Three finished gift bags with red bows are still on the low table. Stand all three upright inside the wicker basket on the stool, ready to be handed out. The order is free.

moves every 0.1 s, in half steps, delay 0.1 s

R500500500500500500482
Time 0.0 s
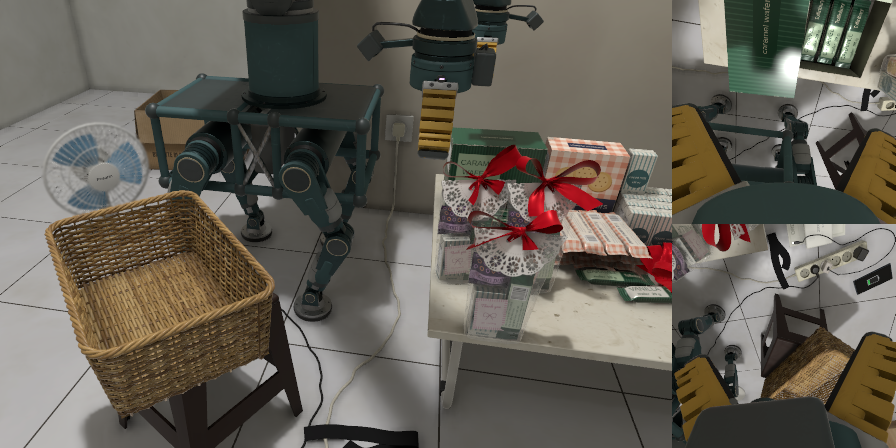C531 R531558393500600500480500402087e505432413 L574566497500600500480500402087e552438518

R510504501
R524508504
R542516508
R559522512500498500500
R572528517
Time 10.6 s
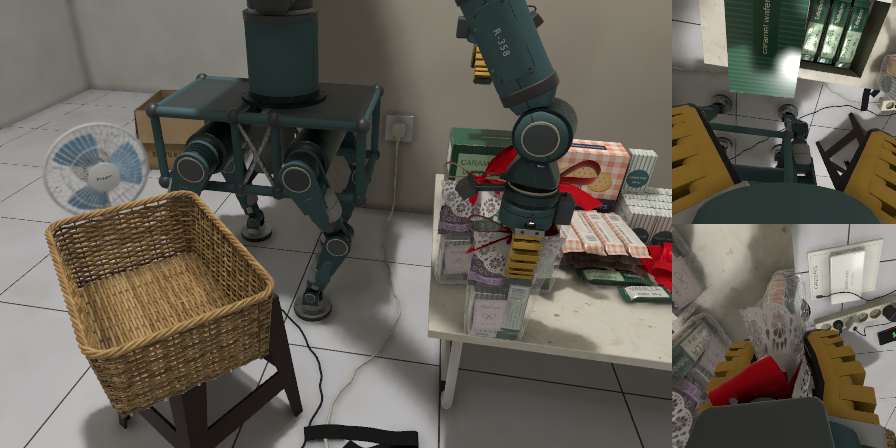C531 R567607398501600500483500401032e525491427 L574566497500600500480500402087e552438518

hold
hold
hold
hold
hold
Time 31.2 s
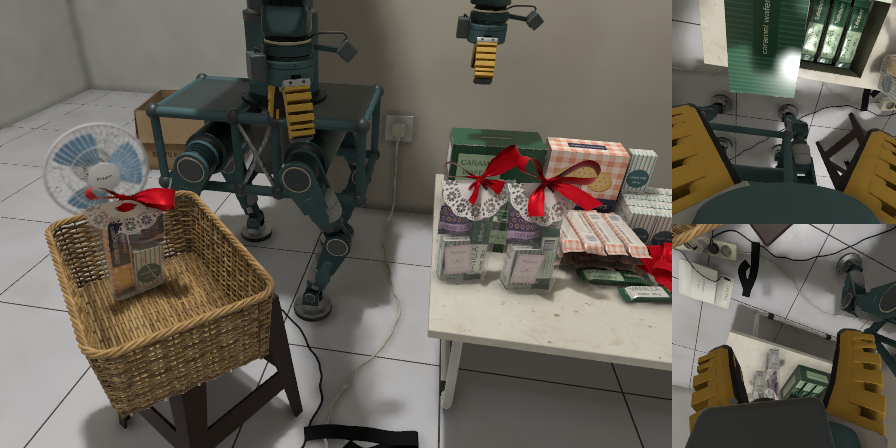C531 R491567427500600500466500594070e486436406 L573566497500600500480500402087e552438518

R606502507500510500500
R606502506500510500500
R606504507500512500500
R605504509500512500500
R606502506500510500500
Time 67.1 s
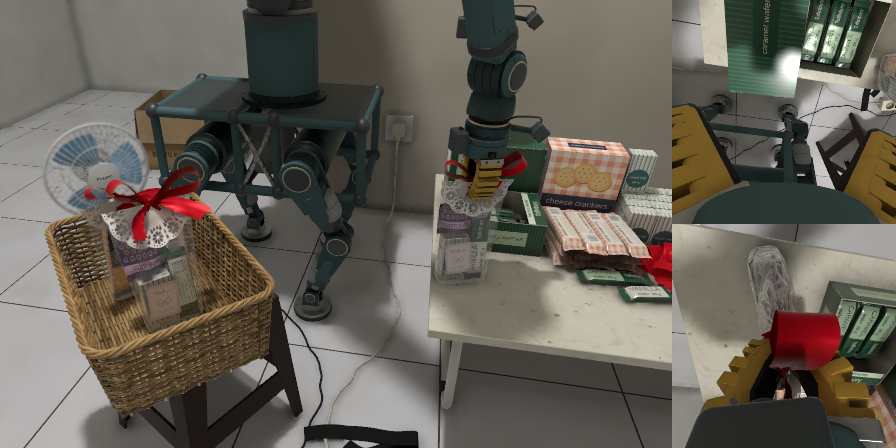C531 R562599439500600500489500599001e528474424 L574566497500600500480500402087e552438518

R500468500
R502456501
R502438501
R500422500
R498406499500498500500
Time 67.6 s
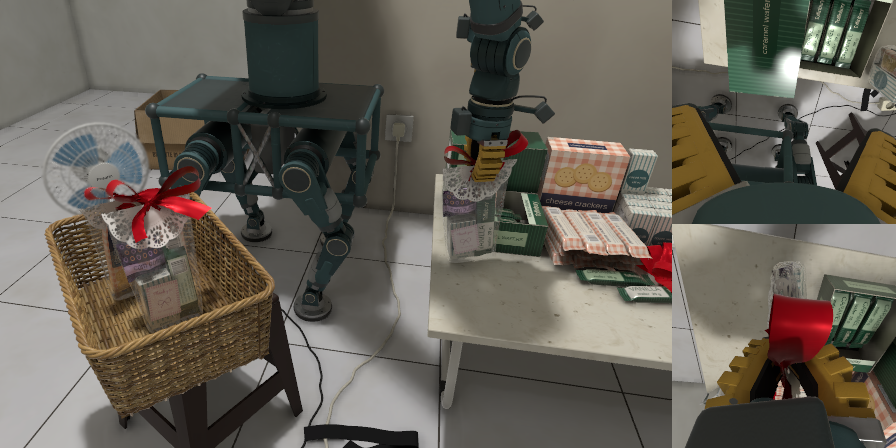C531 R562586439500600500489500599001e528460422 L574566497500600500480500402087e552438518

R498398499500496500500
R491394495500494500500e470406489
R478396490502492501500e456410487
R455412478502490501500
R433430466500488500500
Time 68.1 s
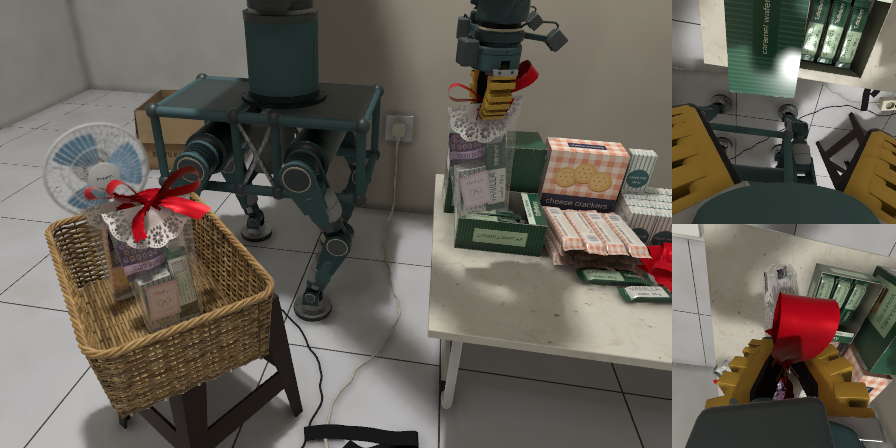C531 R559559437501600500483500599001e518435419 L574566497500600500480500402087e552438518

R416454456499488502500
R409472451501488503500
R407486452502488501500
R401494450500488500500
R403496451500488500500
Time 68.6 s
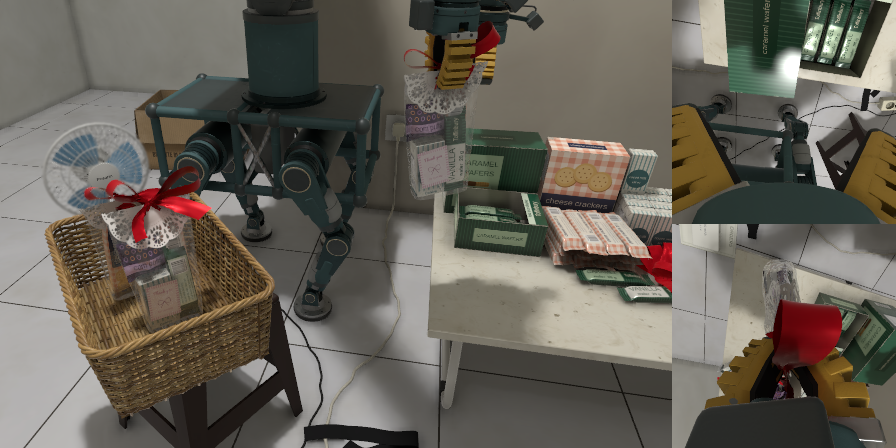C531 R538549426501600500473500596001e504424415 L574566497500600500480500402087e552438518

R403498451500488500500e436484488
R402498448499488502500e438484491
R403498449499488502500e445486493
R403498449500488500500e448486497
R403498451500488500500e448490497
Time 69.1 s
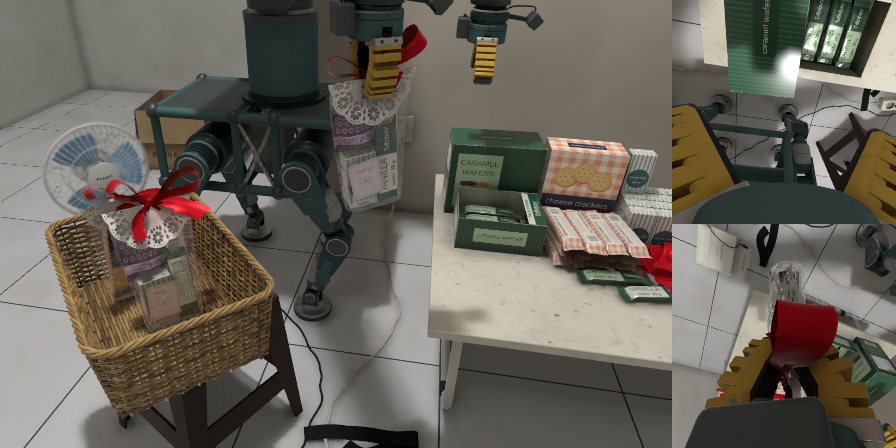C531 R511549413500600500462500593001e487419413 L573566497500600500480500402087e552438518

R401496450500488500500e436494496
R405496450500488500500e417500496
R405498450499488502500
R401498450499488502500
R401496450500488500500
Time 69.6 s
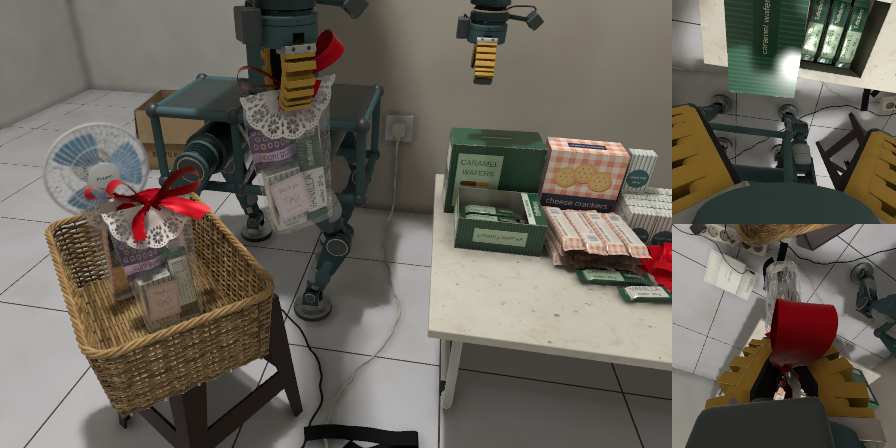C531 R482548398500600500452500587001e461418412 L574566497500600500480500402087e552438518

R402498448500490500500
R403502449500494500500
R407510452500496500500
R421524459
R437534467
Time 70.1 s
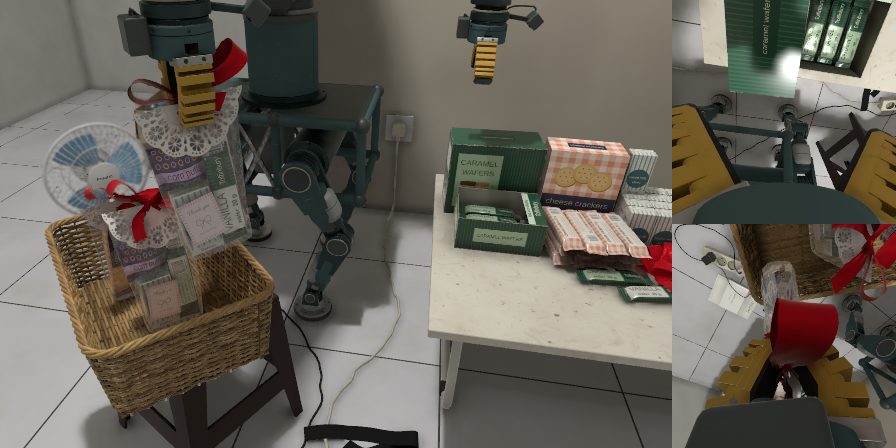C531 R456550384500600500446500584001e436426416 L573566497500600500480500402087e552438518

R462538480
R482532491
R496516499
R500504500
hold
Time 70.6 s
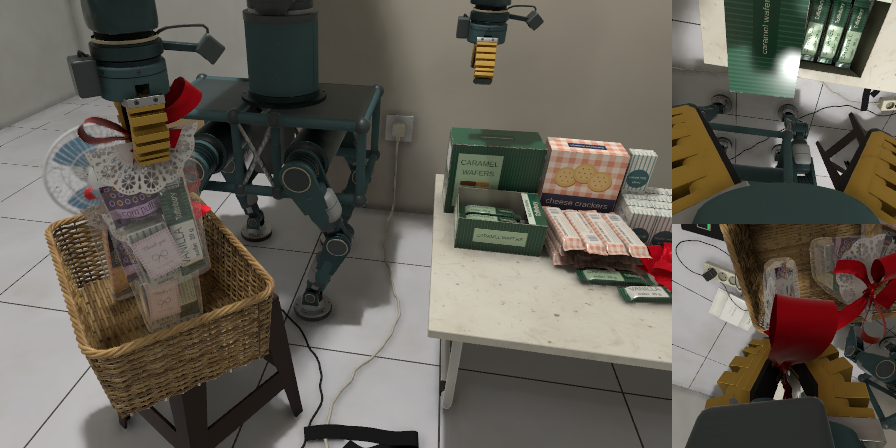C531 R448558381500600500446500584000e432434415 L573566497500600500480500402087e552438518

hold
hold
hold
hold
hold
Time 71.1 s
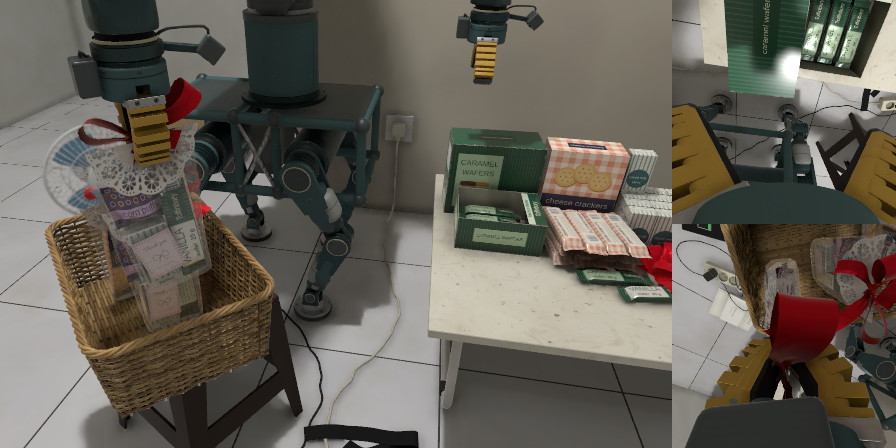C531 R448558381500600500446500584000e432433415 L574566497500600500480500402087e552438518

hold
hold
hold
hold
hold
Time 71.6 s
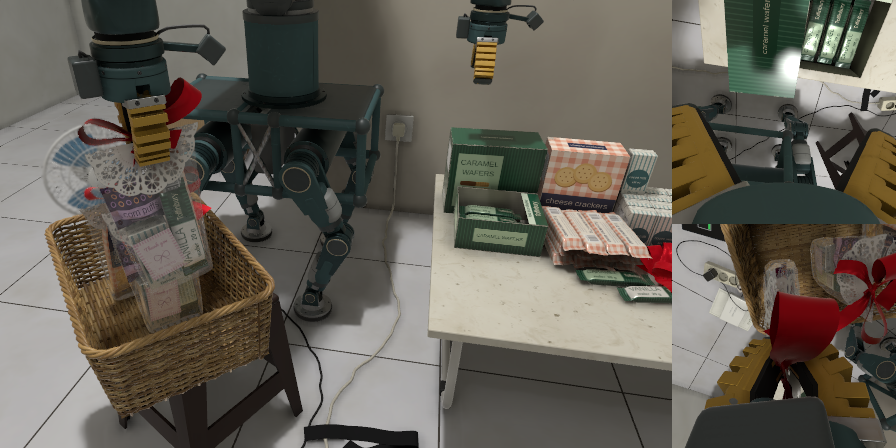C531 R448558381500600500446500584000e432433415 L574566497500600500480500402087e552438518

hold
hold
hold
hold
hold
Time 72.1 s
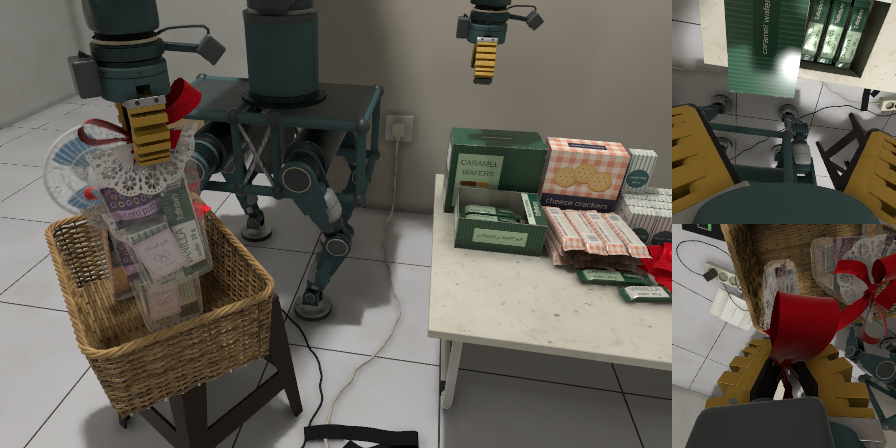C531 R448558381500600500446500584000e432433415 L574566497500600500480500402087e552438518

hold
hold
hold
hold
hold
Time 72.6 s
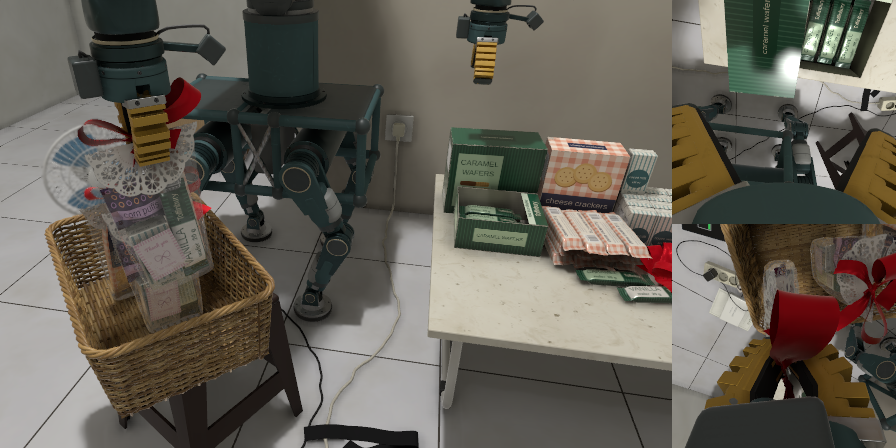C531 R448558381500600500446500584000e432433415 L574566497500600500480500402087e552438518

hold
hold
hold
hold
hold
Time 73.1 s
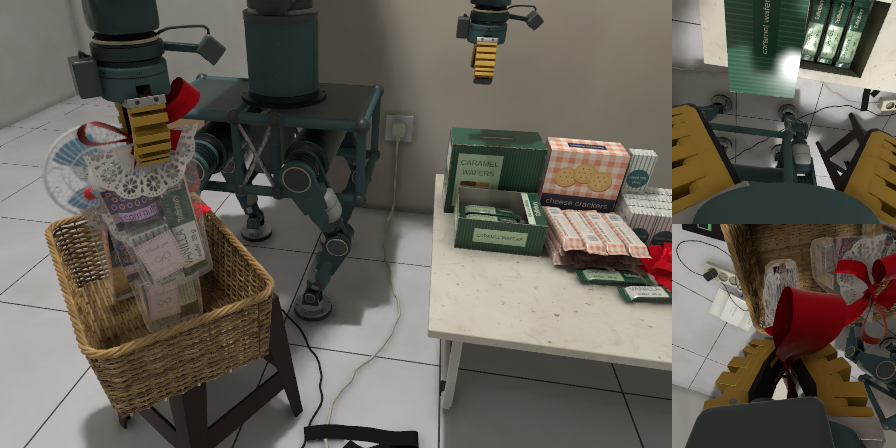C531 R448558381500600500446500584000e432433415 L574566497500600500480500402087e552438518

hold
hold
hold
hold
hold
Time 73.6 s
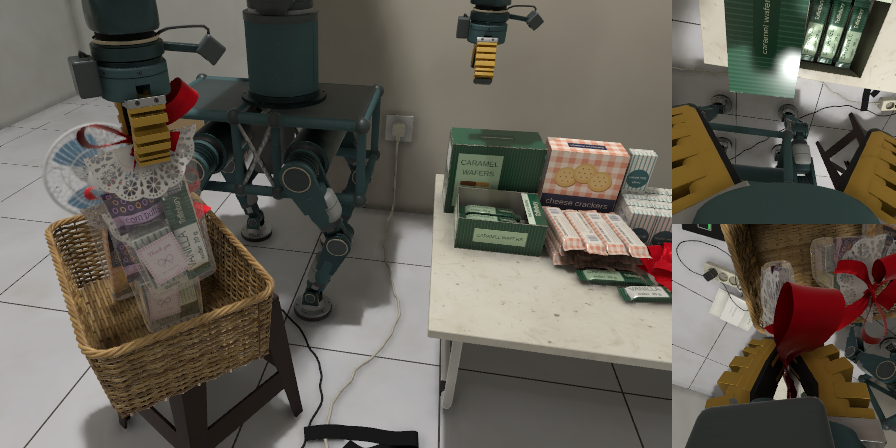C531 R448558381500600500446500584000e432433415 L574566497500600500480500402087e552438518

hold
hold
hold
hold
hold
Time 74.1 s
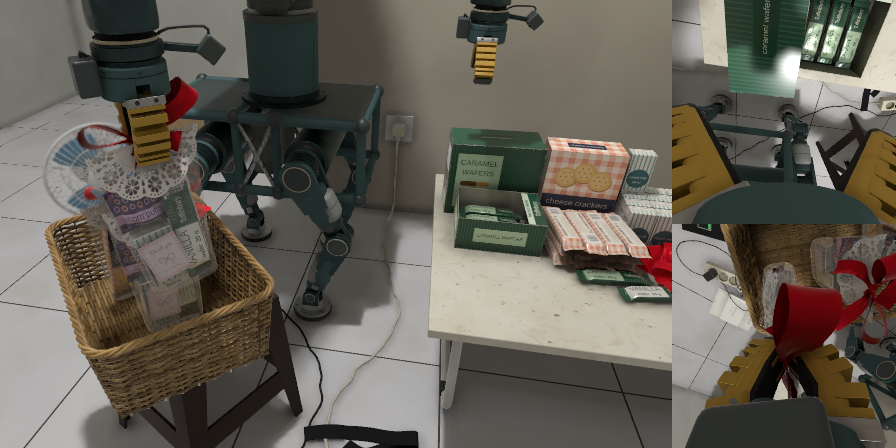C531 R448558381500600500446500584000e432433415 L574566497500600500480500402087e552438518

hold
hold
hold
hold
hold
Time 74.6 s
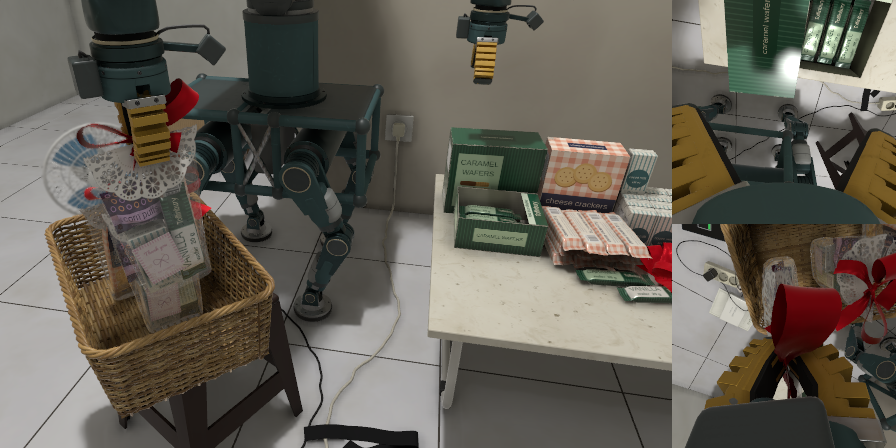C531 R448558381500600500446500584000e432433415 L574566497500600500480500402087e552438518

hold
hold
hold
hold
hold
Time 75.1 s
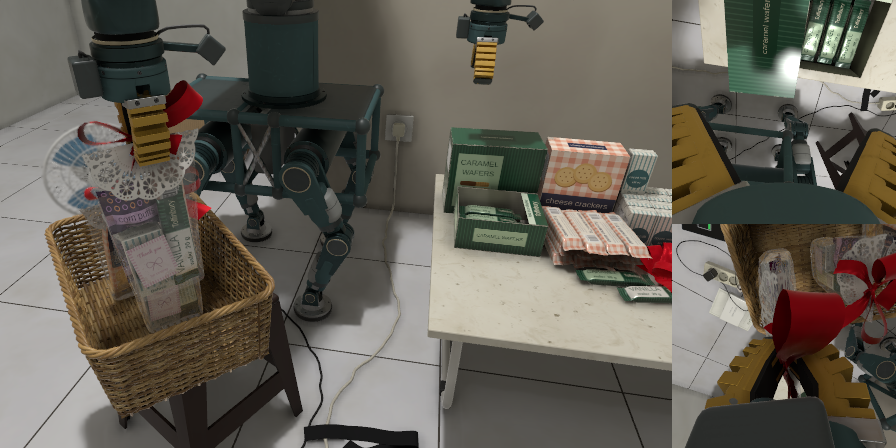C531 R448558381500600500446500584000e432433415 L574566497500600500480500402087e552438518

R500520500
R500544500
R501564498500498500500
R500572500
R502576501
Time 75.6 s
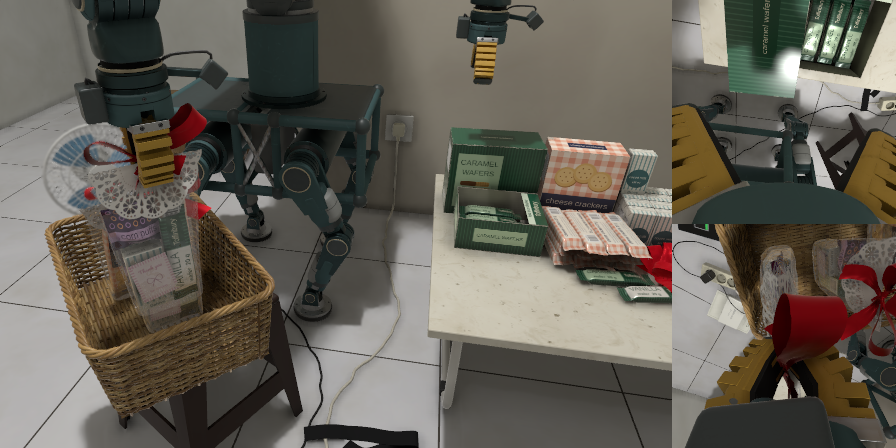C531 R448568380500600500445500584000e433445412 L574566497500600500480500402087e552438518

R500576500
R500572500
R500566500
R500548500
R500534500
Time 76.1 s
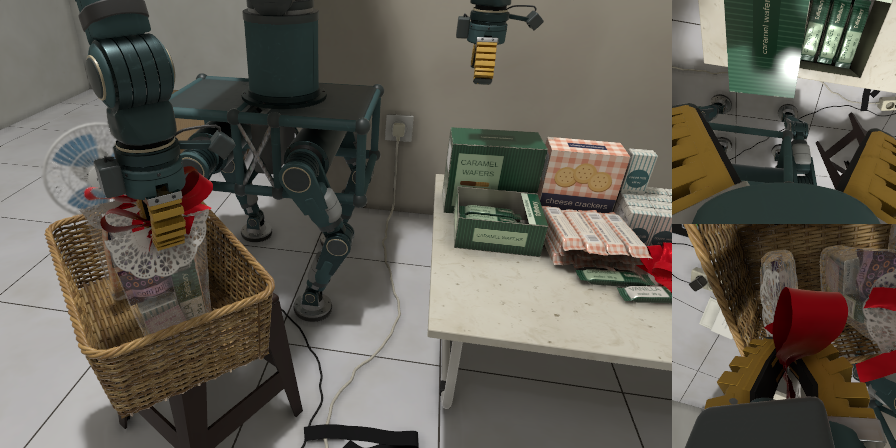C531 R448587380500600501445500584000e434460411 L573566497500600500480500402087e552438518

R500526500
R500522500498500499540e510520497
R500514500500500500540
R500504500500500500540
R499500502500500500540
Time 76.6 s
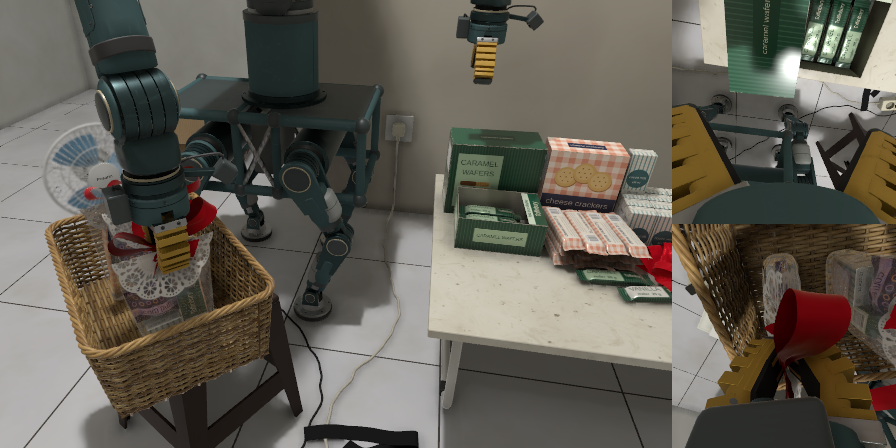C531 R449594380500600500445500584021e435467411 L574566497500600500480500402087e552438518

R500500500500500500518
R500500500
hold
hold
hold
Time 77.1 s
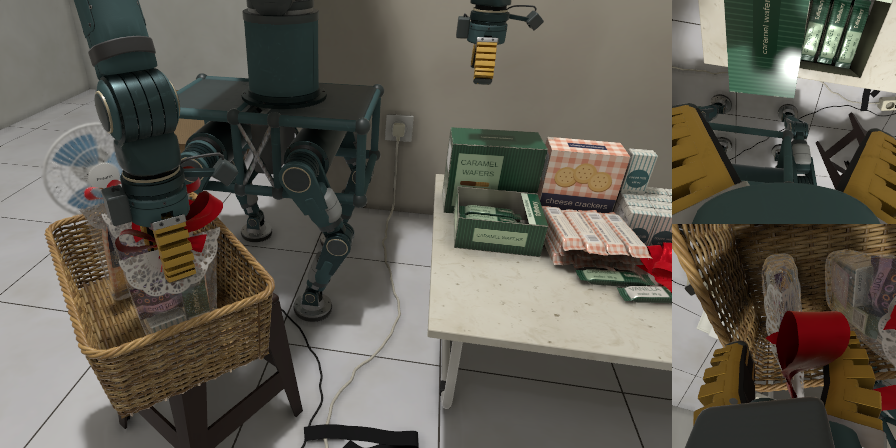C531 R448594381500600500445500584054e435467411 L574566497500600500480500402087e552438518

hold
hold
hold
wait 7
R500482500
R500462500
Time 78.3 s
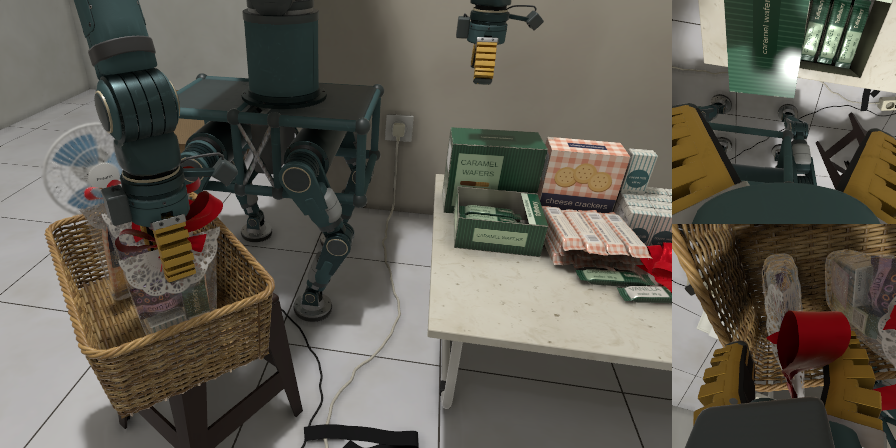C531 R449593381501600500445500584054e435466411 L574566497500600500480500402087e552438518

R499448497
R500440500
R500424500
R501412503
R507408515
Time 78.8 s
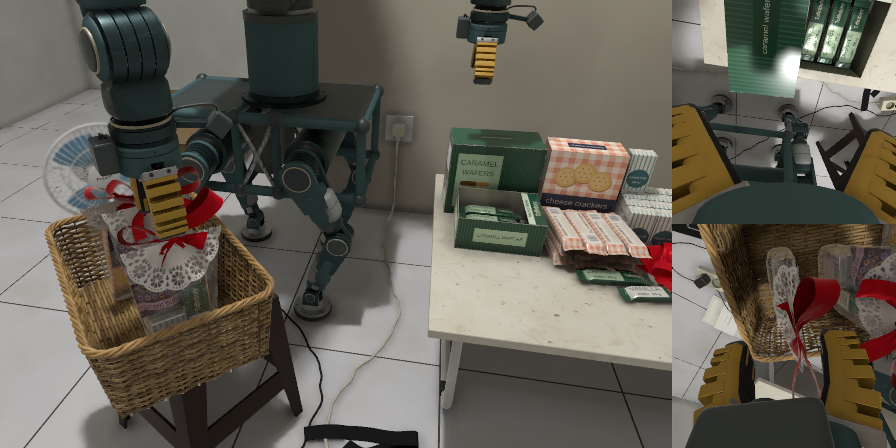C531 R448576380500600500445500584054e434452411 L574566497500600500480500402087e552438518

R512408532500500500534
R522422552
R528436571e557412505
R533452580e581424499
R534460578e599438497
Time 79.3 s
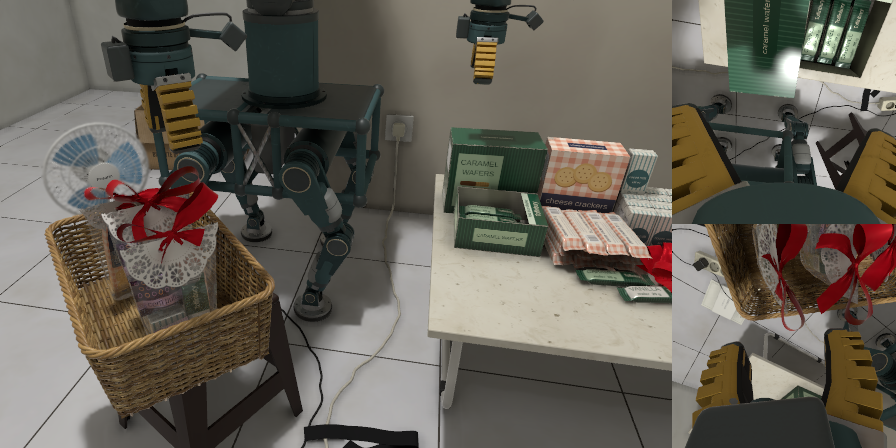C531 R455554396500600499445501584079e445423414 L574566497500600500480500402087e552438518

R525472562502500501500e608458494
R517482542e604476494
R509492522
hold
R499500502
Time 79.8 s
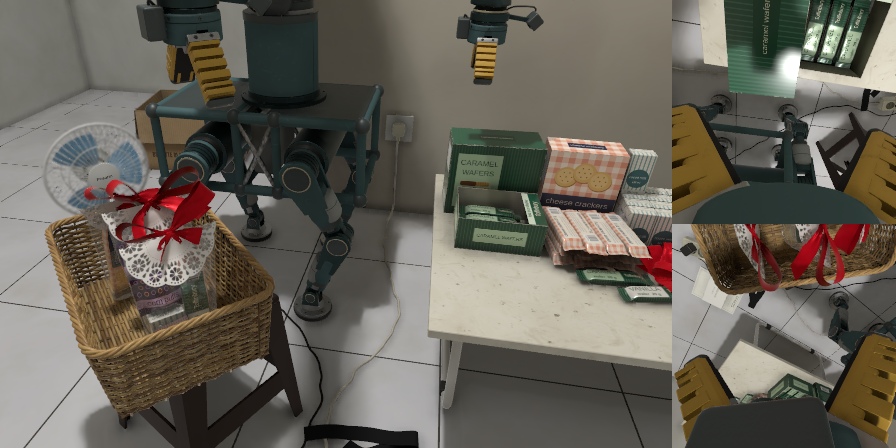C531 R459549406500600500445500584087e465416413 L574566497500600500480500402087e552438518

hold
hold
hold
hold
hold
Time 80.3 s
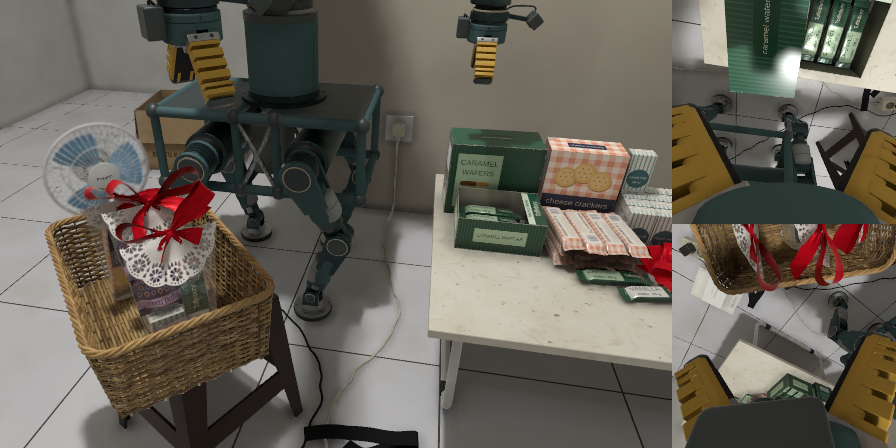C531 R459549406500600500445500584087e465416413 L574566498500600500480500402087e552438518

hold
hold
hold
hold
hold
